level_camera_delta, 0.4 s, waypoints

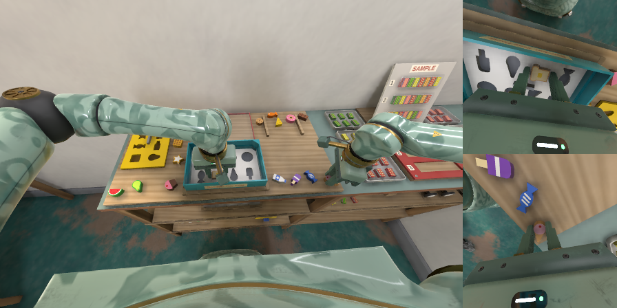R 317 453 213, 0 100 0, 30 0 95, 23. L -45 446 225, 0 100 0, -100 0 -7, 39. Base. Camera 487, 0 83 56, 100 0 0

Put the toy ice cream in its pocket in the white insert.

R472463501500476500495 L490460498500496500500 B500500500
